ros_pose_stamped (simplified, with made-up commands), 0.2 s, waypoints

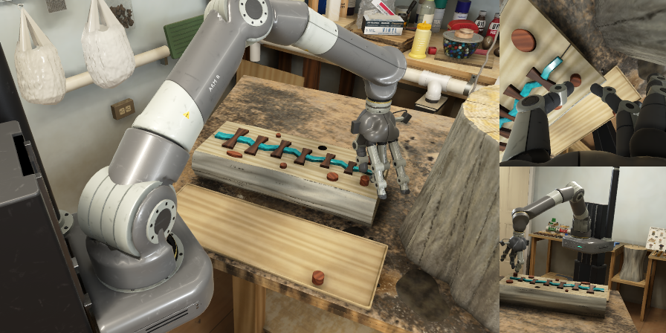R 704 86 165, -2 -8 -100, -25 -96 8, 30, tips 0 -28 176, 30 115 165, 0 25 178, -30 110 168. Base. Camera -34 -510 794, 43 70 -57, 85 -52 0
pose: {position: {x: 0.7039, y: 0.0856, z: 0.1651}, orientation: {x: 0.991, y: -0.127, z: -0.003, w: 0.041}}
gripper: {position: 0.0296}
thumb: {thumb_x: 0.0000, thumb_y: -0.0283, thumb_z: 0.1757}
index: {index_x: 0.0303, index_y: 0.1148, index_z: 0.1652}
middle: {middle_x: 0.0000, middle_y: 0.0246, middle_z: 0.1780}
ring: {ring_x: -0.0303, ring_y: 0.1097, ring_z: 0.1685}
base: {forward: 0.0000, left: 0.0000, turn_left: 0.000}

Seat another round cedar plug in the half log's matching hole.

pose: {position: {x: 0.7004, y: 0.0760, z: 0.1691}, orientation: {x: 0.981, y: -0.183, z: -0.009, w: 0.067}}
gripper: {position: 0.0293}
thumb: {thumb_x: 0.0000, thumb_y: -0.0274, thumb_z: 0.1757}
index: {index_x: 0.0303, index_y: 0.1238, index_z: 0.1582}
middle: {middle_x: 0.0000, middle_y: 0.0250, middle_z: 0.1779}
ring: {ring_x: -0.0303, ring_y: 0.1227, ring_z: 0.1585}
base: {forward: 0.0000, left: 0.0000, turn_left: -0.001}
